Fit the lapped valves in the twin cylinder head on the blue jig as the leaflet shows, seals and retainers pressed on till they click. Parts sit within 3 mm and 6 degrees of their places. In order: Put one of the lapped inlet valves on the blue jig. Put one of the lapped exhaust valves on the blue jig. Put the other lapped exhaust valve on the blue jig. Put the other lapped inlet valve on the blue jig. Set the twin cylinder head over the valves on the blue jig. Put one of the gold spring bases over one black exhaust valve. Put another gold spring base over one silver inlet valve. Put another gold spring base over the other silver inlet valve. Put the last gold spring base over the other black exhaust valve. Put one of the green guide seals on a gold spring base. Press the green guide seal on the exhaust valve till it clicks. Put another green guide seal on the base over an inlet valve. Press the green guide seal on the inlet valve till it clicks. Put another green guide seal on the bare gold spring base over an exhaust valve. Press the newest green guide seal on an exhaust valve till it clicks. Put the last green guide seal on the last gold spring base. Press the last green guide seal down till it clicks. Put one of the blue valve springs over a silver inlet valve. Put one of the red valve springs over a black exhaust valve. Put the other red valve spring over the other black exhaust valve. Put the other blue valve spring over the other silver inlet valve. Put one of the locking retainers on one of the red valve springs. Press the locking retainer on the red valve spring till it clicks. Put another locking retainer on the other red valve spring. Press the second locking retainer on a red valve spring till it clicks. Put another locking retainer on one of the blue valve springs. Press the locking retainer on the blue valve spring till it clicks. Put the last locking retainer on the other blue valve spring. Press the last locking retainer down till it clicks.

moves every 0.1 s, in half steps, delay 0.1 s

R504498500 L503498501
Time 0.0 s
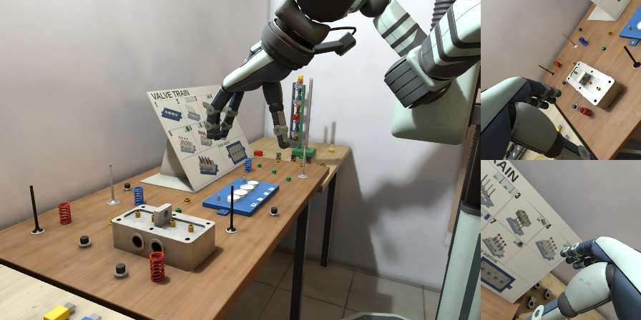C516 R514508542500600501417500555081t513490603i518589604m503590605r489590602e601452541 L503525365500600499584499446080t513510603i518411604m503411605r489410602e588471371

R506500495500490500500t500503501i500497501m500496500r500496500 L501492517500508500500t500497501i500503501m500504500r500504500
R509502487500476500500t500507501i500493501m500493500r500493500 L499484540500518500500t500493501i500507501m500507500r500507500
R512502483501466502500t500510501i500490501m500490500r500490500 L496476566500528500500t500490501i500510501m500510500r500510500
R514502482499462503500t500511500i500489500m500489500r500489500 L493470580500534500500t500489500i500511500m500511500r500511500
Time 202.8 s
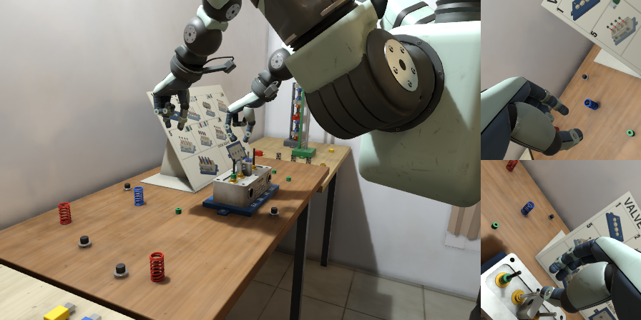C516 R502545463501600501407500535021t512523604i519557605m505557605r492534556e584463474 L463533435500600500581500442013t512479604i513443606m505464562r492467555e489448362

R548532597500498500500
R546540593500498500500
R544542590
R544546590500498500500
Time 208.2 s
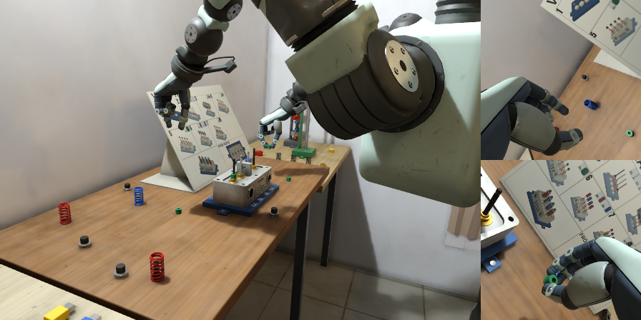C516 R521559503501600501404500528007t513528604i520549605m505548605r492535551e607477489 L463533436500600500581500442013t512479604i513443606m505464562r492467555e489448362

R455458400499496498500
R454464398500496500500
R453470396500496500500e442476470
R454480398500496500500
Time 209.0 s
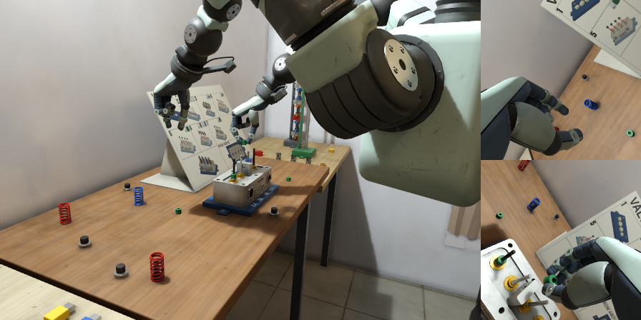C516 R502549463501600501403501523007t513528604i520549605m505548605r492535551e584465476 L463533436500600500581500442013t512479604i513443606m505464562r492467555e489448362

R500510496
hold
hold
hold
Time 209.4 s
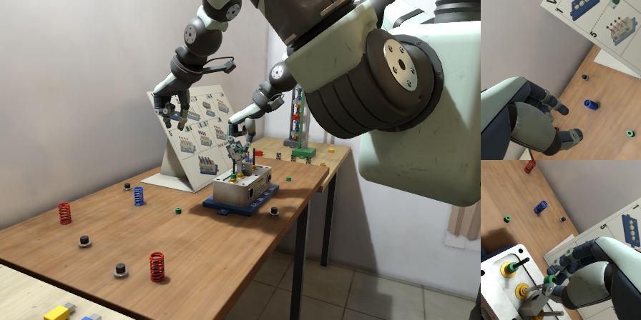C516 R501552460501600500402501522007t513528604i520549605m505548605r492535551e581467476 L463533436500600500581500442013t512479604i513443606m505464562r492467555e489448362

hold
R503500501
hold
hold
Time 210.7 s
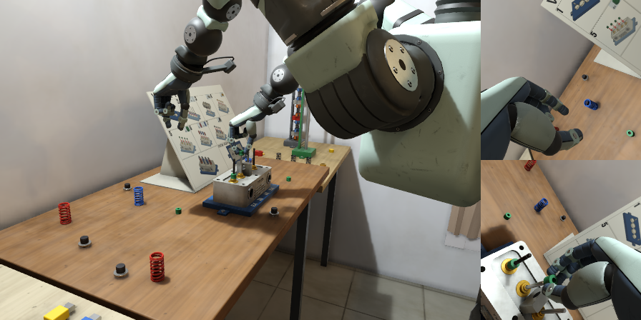C516 R501554461501600502402500522007t513528604i520549605m505548605r492535551e580468476 L463533436500600500581500442013t512479604i513443606m505464562r492467555e489448362

R502542499
R502546499
R502536499
R502524499
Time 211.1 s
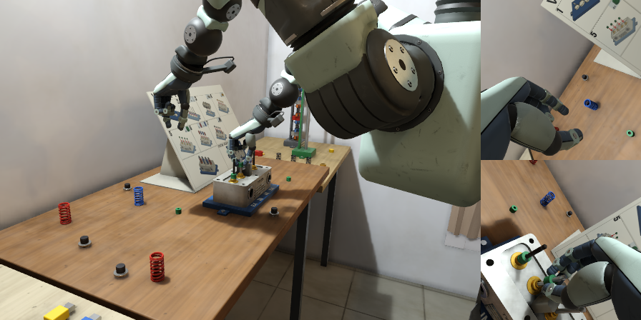C516 R501563461501600502402500522007t513528604i520549605m505548605r492535551e577473477 L463533436500600500581500442013t512479604i513443606m505464562r492467555e489448362

R504512500
hold
hold
hold
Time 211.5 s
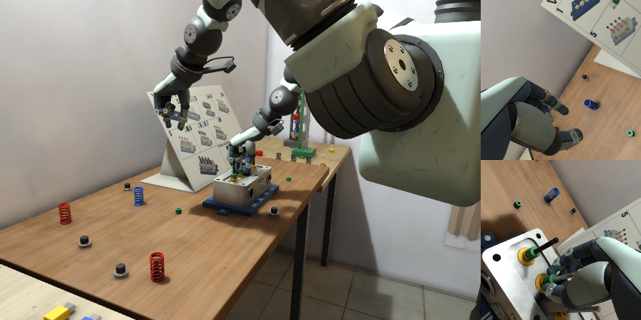C516 R501566461500600502402500522007t513529604i520549605m505548605r492535551e576475478 L463533436500600500581500442013t512479604i513443606m505464562r492467555e489448362

Rt501502500i499499500
Rt500499500i500499500m500500501
Ri500501500m500501500
hold
R502500499t500499500i500501500m500502500
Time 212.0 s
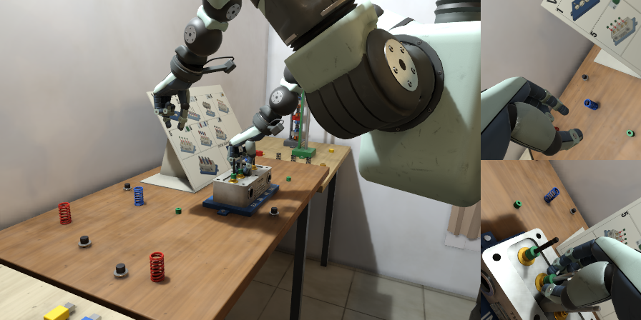C516 R501566461500600502402500522009t513527604i520550605m505548605r492535551e576475478 L463533436500600500581500442013t512479604i513443606m505464562r492467555e489448362

Rt500498500i500502500m500502500
Rt500497500i500503500m500503500
Rt500498500
Rm500503500r500499502
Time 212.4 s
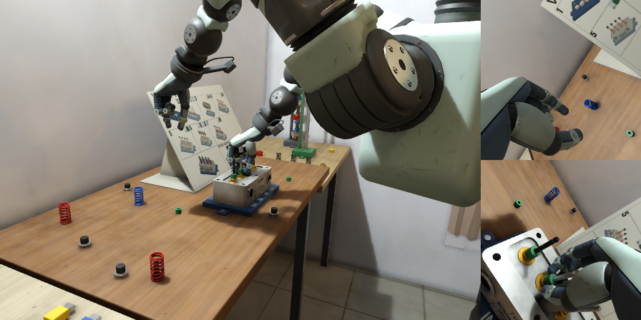C516 R501566461501600502402500522013t513525604i520552605m505551605r492535551e576475478 L463533436500600500581500442013t512479604i513443606m505464562r492467555e489448362

Rr500499503
R502490499m500502500r500499503
R504478498r500500502e507494501
R509476496r500500502e512492503
R518486496
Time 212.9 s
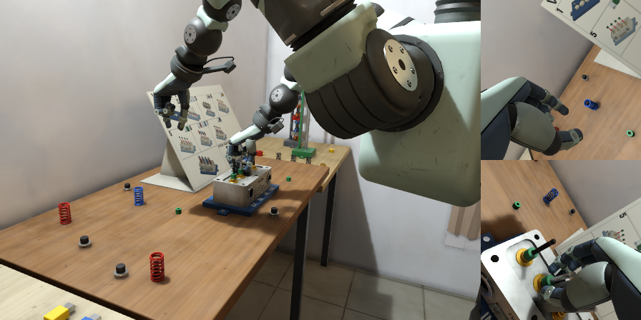C516 R501564461500600502402500522016t513525604i520554605m505553605r492534554e577474478 L463533436500600500581500442013t512479604i513443606m505464562r492467555e489448362

R520496495
R514502498
R508506498
R505508497i499500500
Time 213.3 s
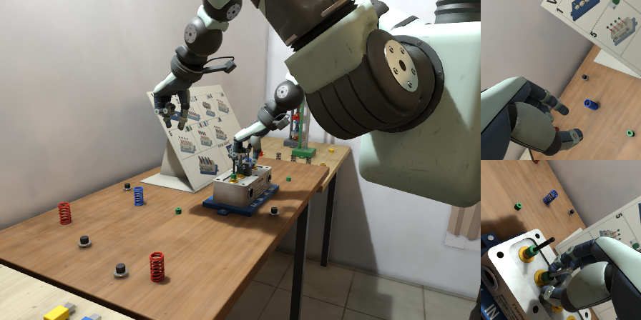C516 R504563460500600502402500522016t513525604i521554606m505554605r492534556e579473478 L463533436500600500581500442013t512479604i513443606m505464562r492467555e489448362

R506510499
R508516498i499499500
R509520500
R511524499m501501501
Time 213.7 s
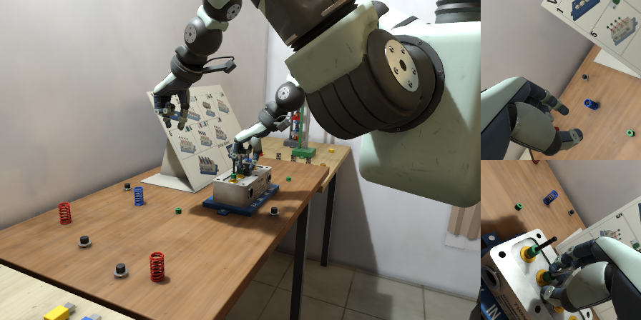C516 R504563460499600502402499522016t513525604i520554605m505553605r492534556e579473479 L463533436500600500581500442013t512479604i513443606m505464562r492467555e489448362

R513528500m501501501
R515530499
R515532499
R515532499
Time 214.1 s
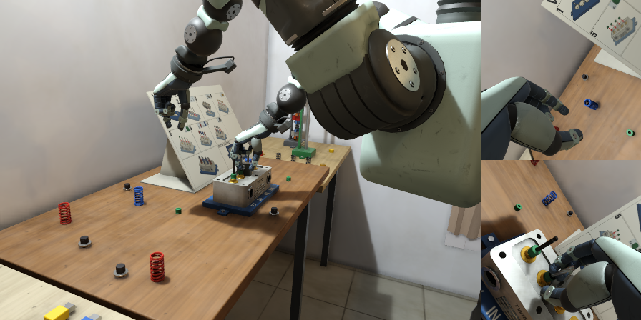C516 R504564460497600502403497522016t513525604i520554605m505553605r492534556e580474479 L463533435500600500581500442013t512479604i513443606m505464562r492467555e489449363

Rm500502501
hold
hold
R509512500
R504496503m501502502
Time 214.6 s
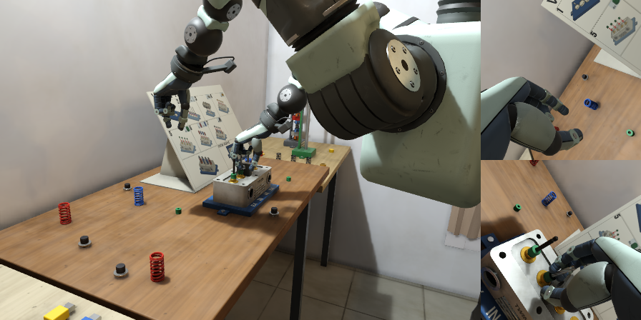C516 R504564460497600502403496522017t513525604i520554605m505554605r492534556e580474479 L463533435500600500581500442013t512479604i513443606m505464562r492467555e489449363

R491494504i500498500
R482496504i500498500
R486508502
R494520501m499499499
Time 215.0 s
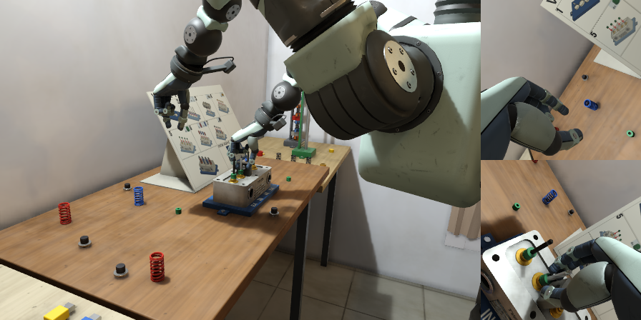C516 R502563461500600501402500522017t513525604i520553606m506555607r492534556e578473478 L463533436500600500581500442013t512479604i513443606m505464562r492467555e489449362

R498516501i500501500
R501506502
hold
Rt500501500i500497500m500497500
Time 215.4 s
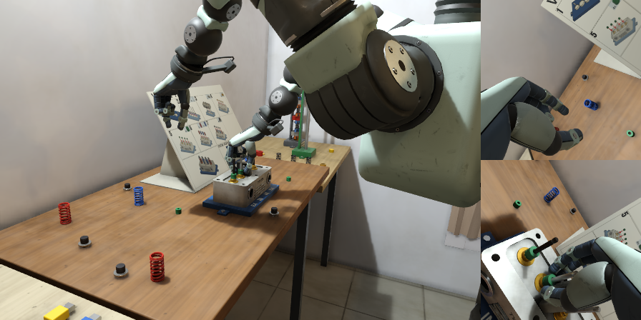C516 R501566461501600502402500522016t513525604i520554606m505554606r492534556e576475478 L463533436500600500581500442013t512479604i513443606m505464562r492467555e489448362

Rt500505500i500495500m500495500
hold
Rt500502499i500498499m500498499r500500499
Rt500501499i500498499m500499499
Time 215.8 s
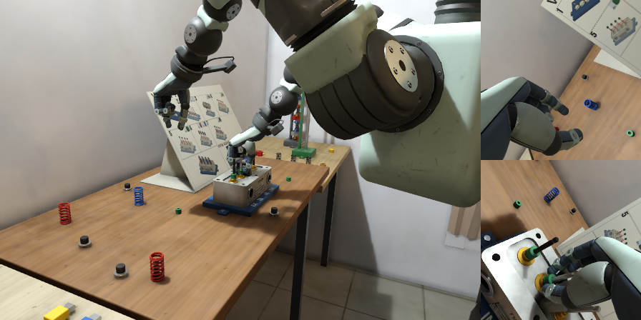C516 R501566461501600502402500522010t513528605i520550606m505550606r492534555e577475478 L463533436500600500581500442013t512479604i513443606m505464562r492467555e489448362

R502494499t500503499i500497499m500499499r500500498
R504488498t500503500
R504474498
R502466499i499498500
R502476499
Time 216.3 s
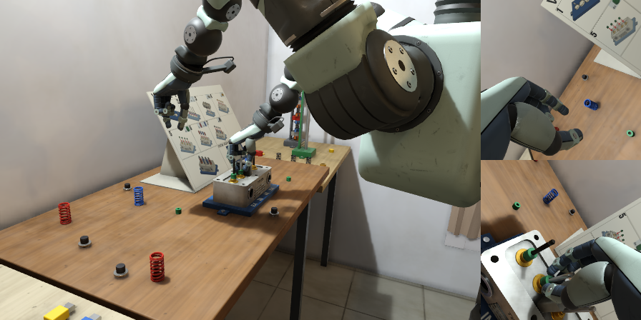C516 R501564461500600502402500522007t513529604i520549605m505549605r492534554e577474478 L463533436500600500581500442013t512479604i513443606m505464562r492467555e489448362

Ri500501500r500500502
R502498499t500499500
hold
R502494499t500497500i500503500m500503500
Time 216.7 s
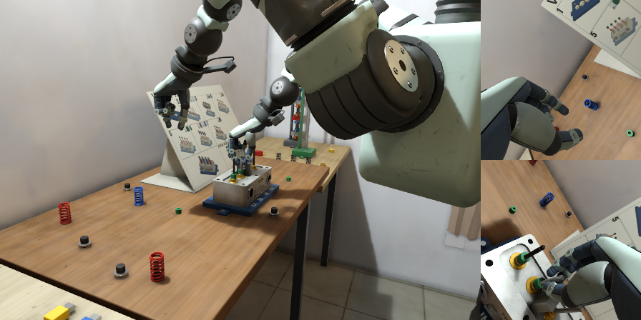C516 R501561461501600502402500522006t513530604i520548605m505549605r492534555e578472477 L463533436500600500581500442013t512479604i513443606m505464562r492467555e489448362

R504474498t500496500i500505500m500505500
R505450502e520480500
R520436519500502500500
R541440540500504500500t500497500i500502500m500502500
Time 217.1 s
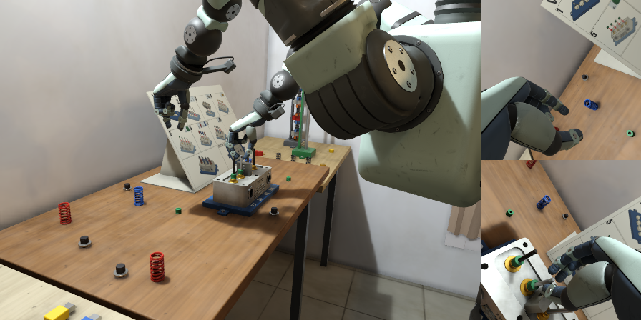C516 R501555461500600502402500522013t513527604i520552605m505553605r492534556e580469477 L463533436500600500581500442013t512479604i513443606m505464562r492467555e489448362

R558464559500504500500t500495500i500504500m500504500
R567492572498504501500
R570512578497504499500
R571520577500504500500
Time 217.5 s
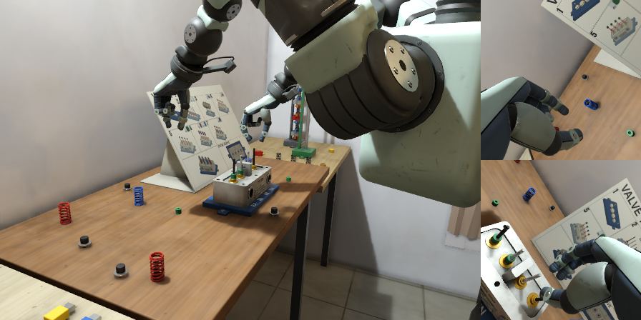C516 R512548473500600501403500525021t513522604i520556605m505556605r492534556e596466481 L463533436500600500581500442013t512479604i513443606m505464562r492467555e489448362

R570528573500504500500e574534531
R566534571500504500500e569542529
R564546570500504500500
R559556565500504500500
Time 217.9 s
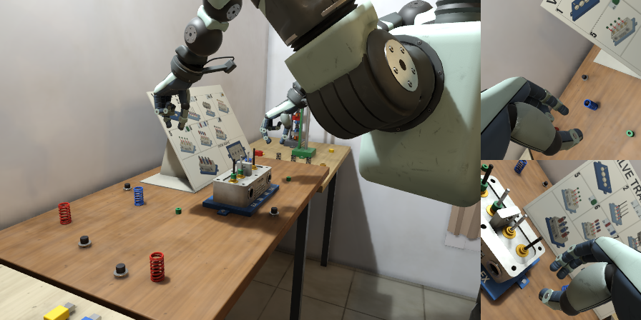C516 R526554489501600500404500528023t513521604i520557605m505557605r492534556e612472488 L463533436500600500581500442013t512479604i513443606m505464562r492467555e489448362

R549572552500504500500
R538580539500504500500
R524572524502504499500
R511556510
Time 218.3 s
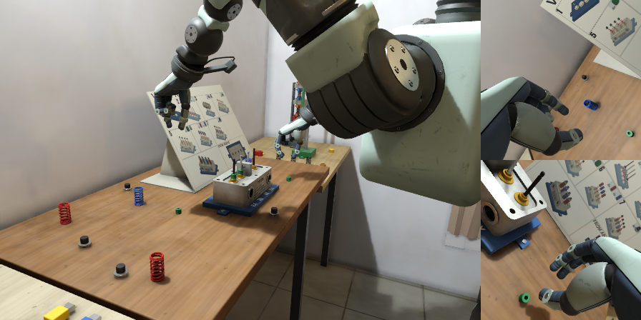C516 R537568501501600500405501530023t513521604i520557605m505557605r492534556e620482492 L464533436500600500581500442013t512479604i513443606m505464562r492467555e489448362

R503532501500502500500
hold
hold
hold
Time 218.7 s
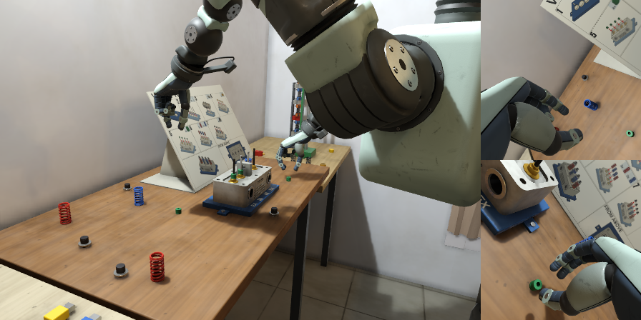C516 R538576502501600500405501532023t513521604i520557605m505557605r492534556e619486493 L463533436500600500581500442013t512479604i513443606m505464562r492467555e489448362

hold
hold
R499498498
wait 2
R501498497
hold
R501500497
R501518497
R501536497502500499500
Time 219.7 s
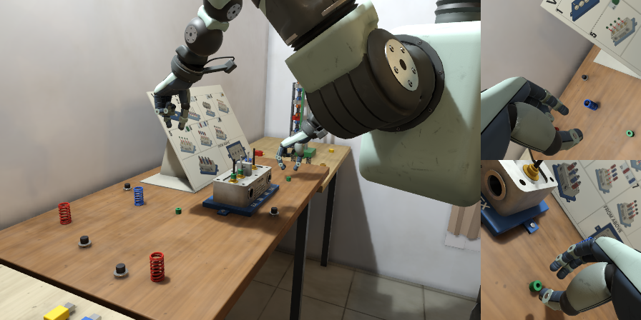C516 R538577502501600500405501532023t513521604i520557605m505557605r492534556e619486493 L463533436500600500581500442013t512479604i513443606m505464562r492467555e489448362

R501540497
R501530497
R502516499
hold
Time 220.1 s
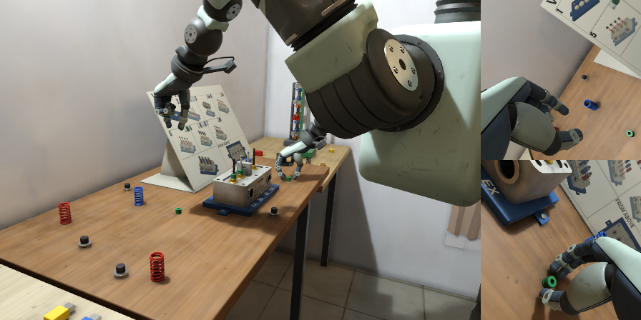C516 R538584502501600500405501532023t513521604i520557605m505557605r492534556e616490494 L463533436500600500581500442013t512479604i513443606m505464562r492467555e489448362

hold
R501498497t500501500i500499500
Rt500504500i500496500m500496500
hold
Rt500504500i500496500
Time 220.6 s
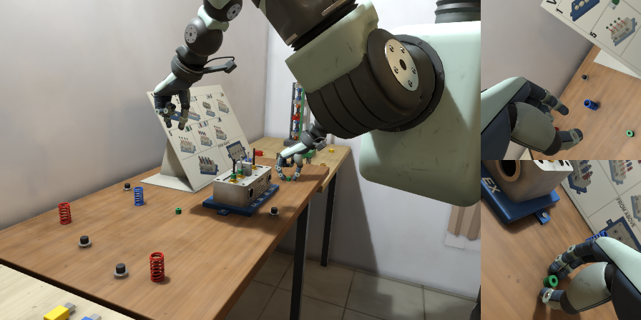C516 R538584502501600501405501532020t513523604i520555605m505556605r492534556e616490494 L463533436500600500581500442013t512479604i513443606m505464562r492467555e489448362

Rt500503500i500496500m500496500
Rt500503500
Rt500501500i500499500m500499500
Rt500503500i500499500m500499500r500500499
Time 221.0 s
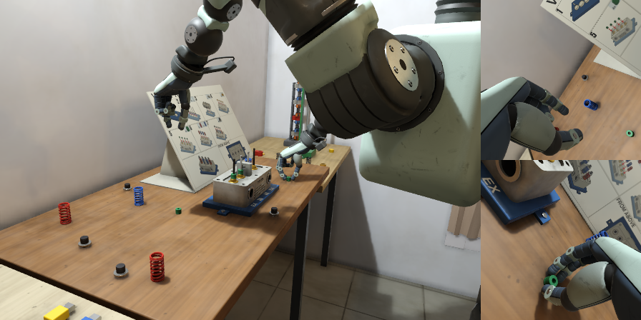C516 R538584502501600501405501532012t513527604i520551605m505551605r492534556e616490494 L463533436500600500581500442013t512479604i513443606m505464562r492467555e489448362

Rt500499500r501500500
Rm500501500r500500501
Rt500503500i500498500m500499500r500500499
Rr500500498
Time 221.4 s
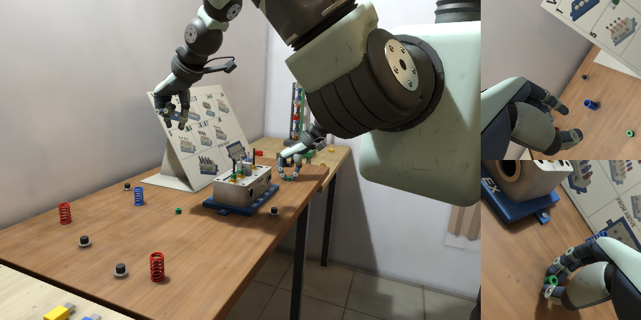C516 R538584502501600501405501532012t513527604i520550605m505551605r492534556e616490494 L463533436500600500581500442013t512479604i513443606m505464562r492467555e489448362

Rt500504500
Rt500503499i499498499m500498500r500500497
Rt500503499i499497499m500497499
hold
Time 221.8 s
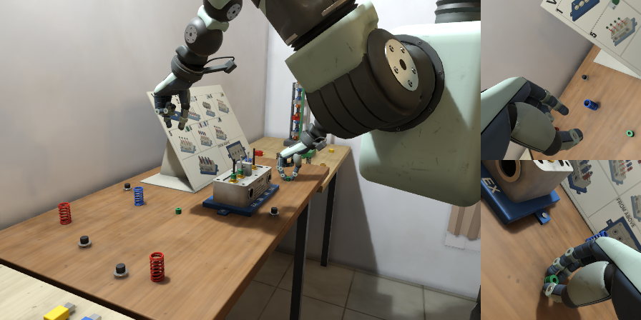C516 R538584502501600501405501532008t513529604i520550605m505550605r492534553e616490494 L463533436500600500581500442013t512479604i513443606m505464562r492467555e489448362

Rr500501499
Rt500504499
Rm500499500
R501496497
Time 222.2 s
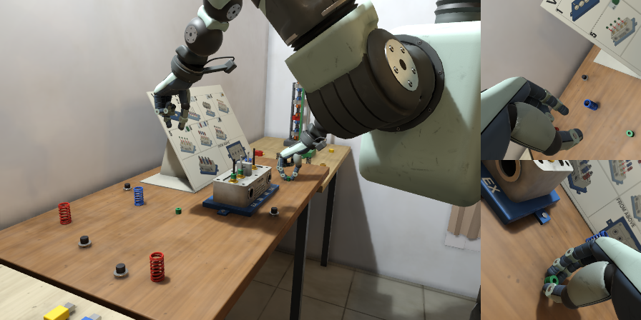C516 R538584502501600501405501532008t513529604i520549605m505550605r492535551e616490494 L463533436500600500581500442013t512479604i513443606m505464562r492467555e489448362

R499480498e508494498
R497460495
R487438486
R473422475
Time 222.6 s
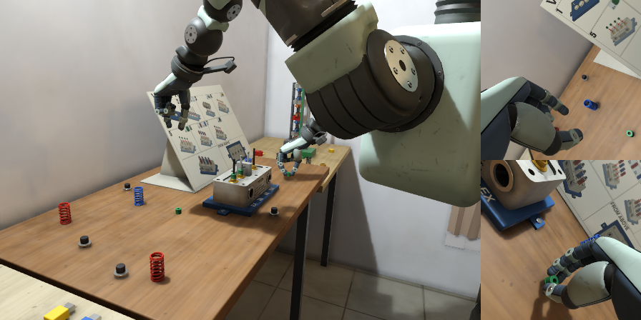C516 R538579501501600500405501532008t512529604i520549605m505550605r492535551e618489494 L463533436500600500581500442013t512479604i513443606m505464562r492467555e489448362

R456418463
R445422453
R438432447
R434438445e440464480
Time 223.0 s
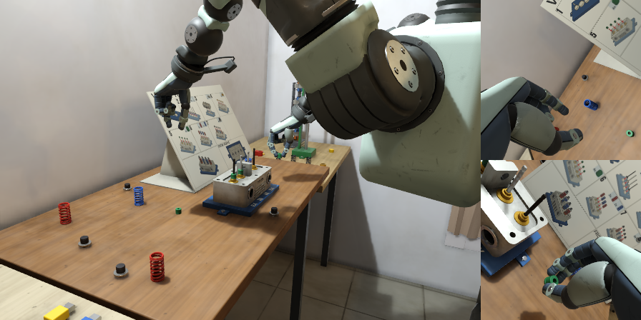C516 R528562494501600501405501532008t512529604i520549605m505550605r492535551e613478490 L463533436500600500581500442013t512479604i513443606m505464562r492467555e489448362

R433444443
R434452445
R445472453
R462492465
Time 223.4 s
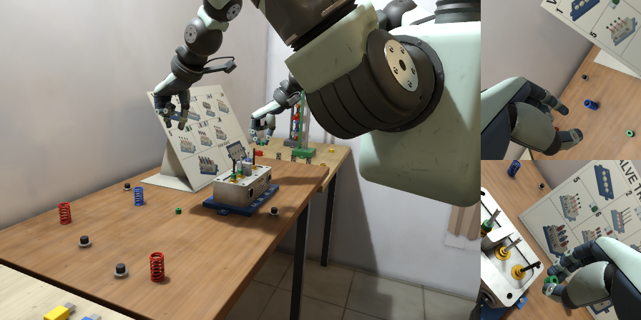C516 R513552482501600501405501532008t512529604i520549605m505550605r492535551e599470485 L463533436500600500581500442013t512479604i513443606m505464562r492467555e489448362

R481502483
hold
hold
R504498498
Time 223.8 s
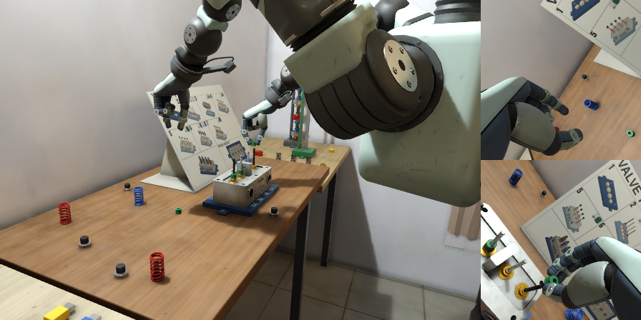C516 R509552479501600501405501532008t512529604i520549605m505550605r492535551e593469483 L463533436500600500581500442013t512479604i513443606m505464562r492467555e489448362

hold
R504500498t501504499m500497499
R505504502
R505508502
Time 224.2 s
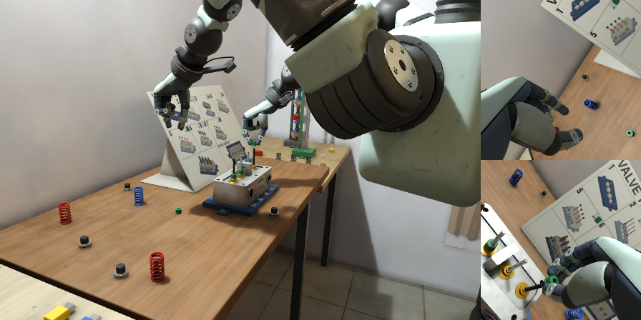C516 R510552479501600501405501532008t513529604i520549605m505550605r492535551e593469483 L463533436500600500581500442013t512479604i513443606m505464562r492467555e489448362

R504512500
R502520499
R501530497
R501544497
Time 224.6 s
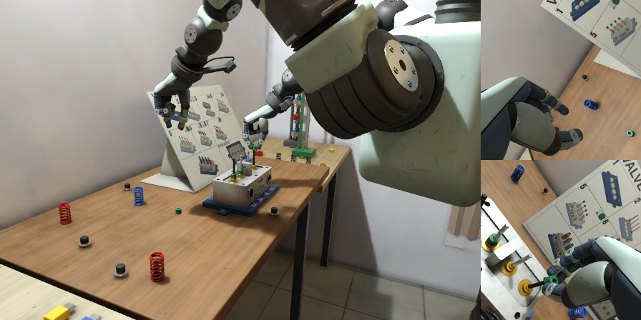C516 R510556479501600501405501532008t513529604i520549605m505549605r492535551e593471483 L463533436500600500581500442013t512479604i513443606m505464562r492467555e489448362

R502550499
R502542499
R502528499
R502514499
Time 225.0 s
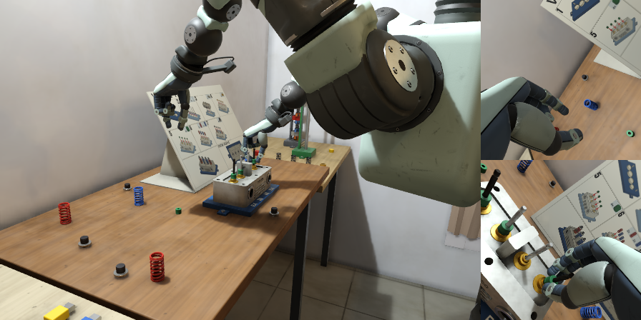C516 R510565479501600501405501532008t513529604i520549605m505549605r492535551e590476485 L463533436500600500581500442013t512479604i513443606m505464562r492467555e489448362

hold
hold
hold
Rt500503499i500499500m500499499
Rt500501500m500499500
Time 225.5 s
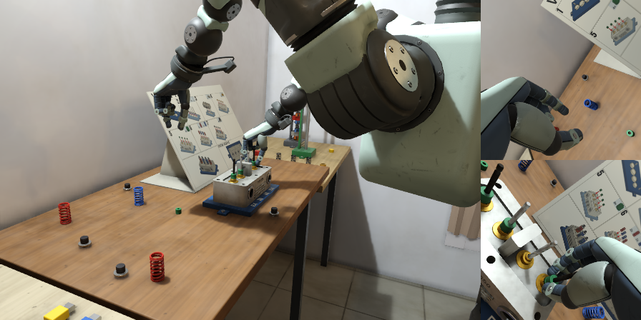C516 R510566479501600501405501532008t513529604i520549605m505549605r492535551e589477485 L463533436500600500581500442013t512479604i513443606m505464562r492467555e489448362

Rt500499500i500501500m500501500
hold
Rt500499500i500501500m500501500
Rt500499500i500501500m500501500
Rt500497500i500503500m500503500
hold
Rt500498500
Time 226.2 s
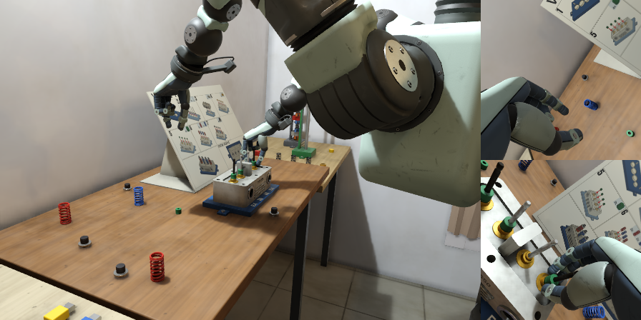C516 R510566479501600501405501532013t513526604i520552605m505552605r492535551e589477485 L463533436500600500581500442013t512479604i513443606m505464562r492467555e489448362

Rr500499502
R502496499r500499503
R502484499r500499503
R504474498r500500502
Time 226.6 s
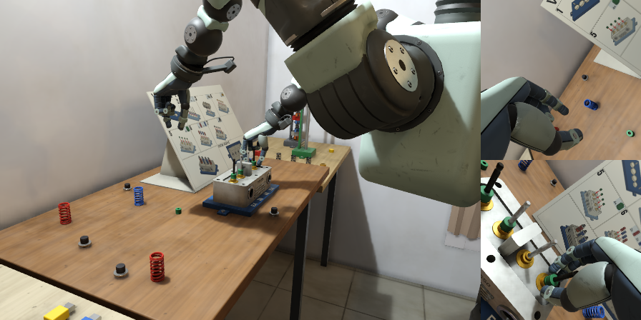C516 R510566479501600501405501532016t513525604i520553605m505553605r492534553e589477485 L463533436500600500581500442013t512479604i513443606m505464562r492467555e489448362

R513480494m500501500
R519492493r500500501
R517500494e513508509
R510504498e509512509
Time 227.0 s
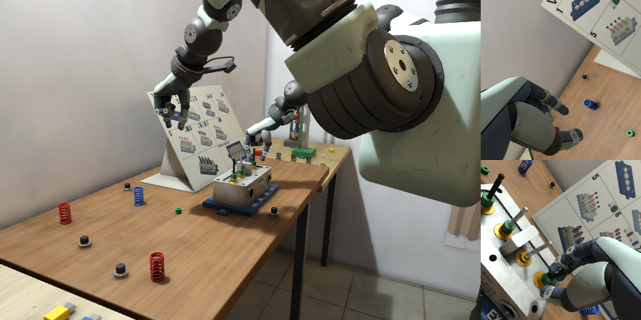C516 R513563479501600501405500532016t513525604i520554605m505554605r492534555e592474485 L463533436500600500581500442013t512479604i513443606m505464562r492467555e489448362

R505510497e500510504
R504510498m500499500e499506503
R507512497500500500500e499508503
R510518498e497510504
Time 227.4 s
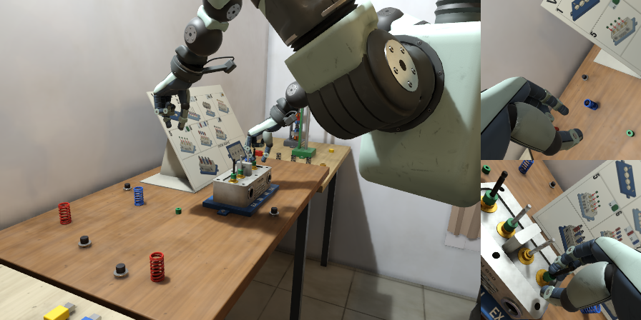C516 R513563478500600501405500532016t513525604i520553605m505554605r492534555e593476486 L463533436500600500581500442013t512479604i513443606m505464562r492467555e489448362

R510522498m500500501
R512526497
R514530496
R516532497i500501501
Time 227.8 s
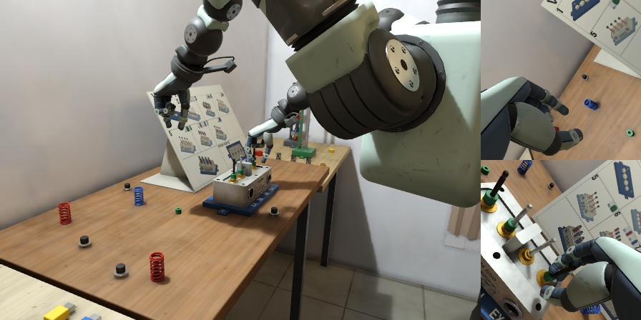C516 R513564478498600502405497532016t513525604i520553605m505554605r492534555e593476487 L463533436500600500581500442013t512479604i513443606m505464562r492467555e489448362

hold
hold
R508512498
R503496501
